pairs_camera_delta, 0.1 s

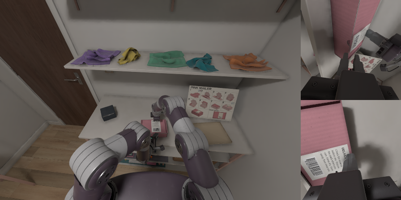R 48 168 944, 0 54 84, -2 -84 54, 0. L 46 270 819, 39 -23 89, -1 -97 -25, 16. Base. Camera 859, 0 -72 -70

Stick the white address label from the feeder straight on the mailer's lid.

R: position x=+0 y=+3 z=+3 rotation rx=-0.2 ry=+0.0 rz=+0.0 grip=+1 | L: position x=+0 y=+20 z=+21 rotation rx=+0.0 ry=+0.1 rz=+0.0 | base forward=+0 left=+0 turn_left=+0.0
